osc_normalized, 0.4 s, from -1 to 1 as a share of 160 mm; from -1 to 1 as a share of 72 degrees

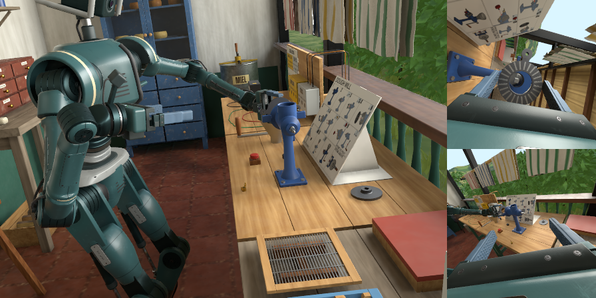R 380 -324 356, 60 79 -14, 80 -60 1, 110. L 558 246 204, 64 -77 2, -1 1 100, 89. Base. Camera 705 -1141 560, -24 91 -33, 97 22 -11

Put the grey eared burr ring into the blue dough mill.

[0.000, 0.000, 0.000, 0.000, 0.000, 0.000, -1.00, 0.013, -0.046, -0.023, 0.003, 0.008, 0.000, -0.44, 0.000, 0.000, 0.000]
